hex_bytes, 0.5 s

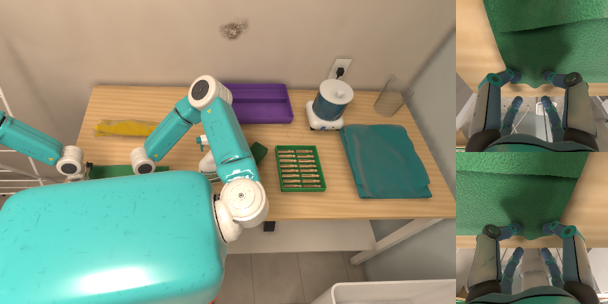R -205 972 414, 0 97 -25, 73 -17 -67, 50, tips 0 -33 123, 31 0 123, 0 31 123, -30 0 124. L -413 972 407, 1 97 -25, 69 18 70, 52, tips 0 33 123, 31 0 122, 0 -32 123, -31 0 123. Base. Camera 992, 6 83 56, 100 -7 0

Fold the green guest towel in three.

8077B07FA800800800BB580084E8007A68008058007A580086C80080480584B807800800800B2B8007C17FD7BF8007FA80084C7FF85B800800800800800
